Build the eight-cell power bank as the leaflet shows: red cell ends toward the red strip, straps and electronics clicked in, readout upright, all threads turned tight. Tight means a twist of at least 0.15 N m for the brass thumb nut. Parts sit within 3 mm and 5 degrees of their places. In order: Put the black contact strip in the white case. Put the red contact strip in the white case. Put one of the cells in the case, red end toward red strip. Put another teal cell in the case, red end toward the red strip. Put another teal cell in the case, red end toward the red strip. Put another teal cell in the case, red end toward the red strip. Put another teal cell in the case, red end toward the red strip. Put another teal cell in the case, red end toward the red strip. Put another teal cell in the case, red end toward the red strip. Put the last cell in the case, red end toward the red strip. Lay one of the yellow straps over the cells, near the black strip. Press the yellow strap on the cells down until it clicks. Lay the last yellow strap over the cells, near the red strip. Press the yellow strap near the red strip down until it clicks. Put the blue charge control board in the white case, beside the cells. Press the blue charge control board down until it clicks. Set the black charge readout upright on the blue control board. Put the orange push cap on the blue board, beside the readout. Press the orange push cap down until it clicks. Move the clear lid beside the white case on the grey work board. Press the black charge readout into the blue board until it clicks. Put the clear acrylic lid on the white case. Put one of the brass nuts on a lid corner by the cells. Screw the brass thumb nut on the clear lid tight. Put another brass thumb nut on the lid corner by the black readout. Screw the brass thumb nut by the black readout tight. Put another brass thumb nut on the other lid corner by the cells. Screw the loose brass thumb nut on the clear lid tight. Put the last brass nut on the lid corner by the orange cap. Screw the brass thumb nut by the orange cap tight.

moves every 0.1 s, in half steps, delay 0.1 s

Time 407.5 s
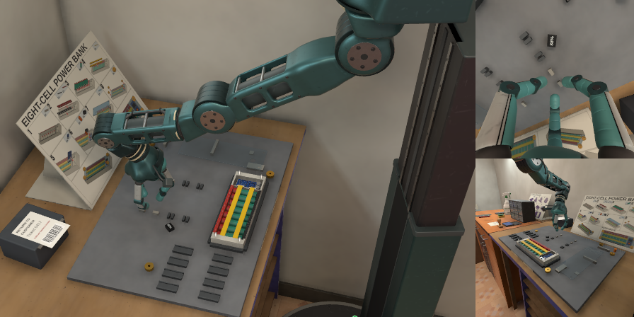C543 R442799530499600500404499473030t500476653i520511652m480512652e487718519

R505500460500410500500
R521500457500414500500
R536500455500424500500
R539500460500438500500
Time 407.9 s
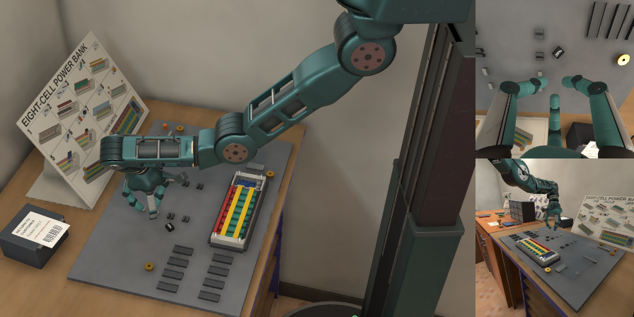C543 R444799521500600499439500421030t500476653i520511652m480512652e497731509

R524500476500466500500
R508500491500488500500
R498500500
hold
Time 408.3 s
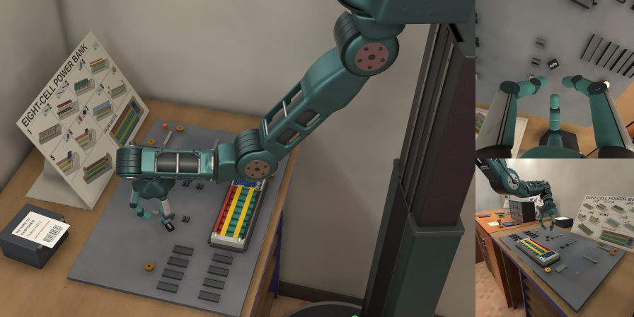C543 R449799517500600500458500409030t500476653i520511652m480512652e507739505

B499500500
B491500500
B481500500
B476500500
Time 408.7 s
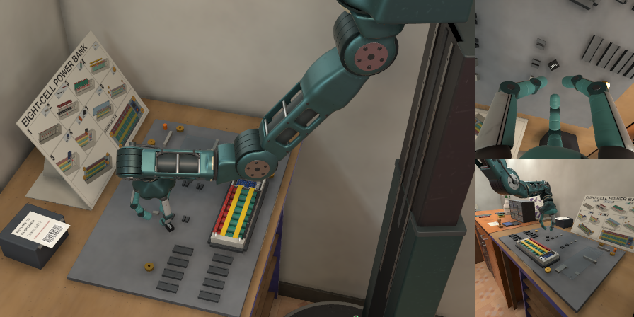C543 R450800517501600500458500409030t500476653i520511652m480512652e508739505

B484500500
hold
hold
hold
